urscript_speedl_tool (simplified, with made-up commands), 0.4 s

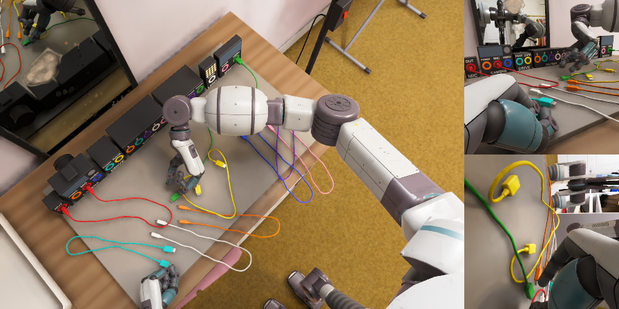R -178 1041 237, -54 64 -55, 75 7 -66, 13, tips 22 35 153, 24 82 155, 9 54 92. L -187 1101 -30, 30 81 50, 54 28 -79, 0, tips 48 -79 126, 30 -53 80, 8 -50 80. Base. Camera 1095, 0 95 31, 100 0 0

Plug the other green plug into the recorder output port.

right: speedl(in_tool([0.029, -0.005, 0.018, 0.02, -0.01, -0.02]), a=5)
right: rq_move(229)
right: set_thumb([0.000, 0.000, 0.000])
right: set_index([0.000, 0.000, 0.000])
right: set_middle([0.000, 0.000, 0.000])
left: speedl(in_tool([0.000, 0.000, 0.000, 0.00, 0.00, 0.00]), a=5)
left: rq_move(255)
left: set_thumb([0.000, 0.000, 0.000])
left: set_index([0.000, 0.000, 0.000])
left: set_middle([0.000, 0.000, 0.000])
set_base([0.000, 0.000, 0.000])
